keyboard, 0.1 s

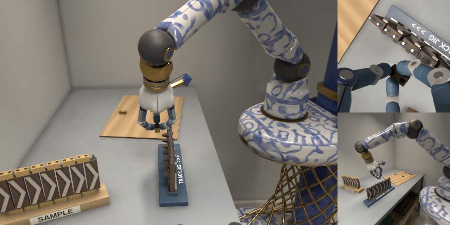R -35 377 720, -3 91 40, 7 40 -91, 12, tips 0 -13 145, 13 5 146, -13 6 146. Base. Camera 1375, 0 43 90, 100 1 0

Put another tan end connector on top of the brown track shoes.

> d10 r4 s22 e1 x12
